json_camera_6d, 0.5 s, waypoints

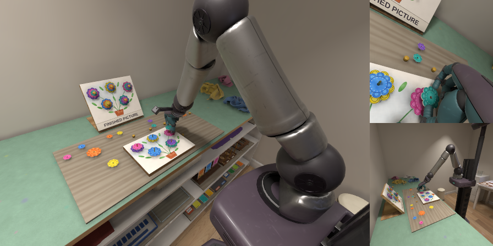R -75 26 821, -6 81 58, -38 -55 74, 20, tips 17 22 107, 17 70 108, 6 44 67, -10 41 61, -21 41 55. Base. Camera 542, 9 -83 -56
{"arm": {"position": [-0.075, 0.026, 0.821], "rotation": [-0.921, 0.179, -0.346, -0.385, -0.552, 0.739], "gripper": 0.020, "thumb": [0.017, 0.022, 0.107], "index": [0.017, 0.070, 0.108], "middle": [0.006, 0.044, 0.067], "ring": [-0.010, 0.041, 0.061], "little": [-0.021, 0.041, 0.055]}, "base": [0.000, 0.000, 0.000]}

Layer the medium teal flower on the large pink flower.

{"arm": {"position": [-0.075, 0.041, 0.831], "rotation": [-0.921, 0.177, -0.346, -0.384, -0.554, 0.739], "gripper": 0.005, "thumb": [0.017, 0.025, 0.105], "index": [0.018, 0.064, 0.105], "middle": [0.006, 0.044, 0.067], "ring": [-0.011, 0.042, 0.060], "little": [-0.021, 0.041, 0.054]}, "base": [0.000, 0.000, 0.000]}
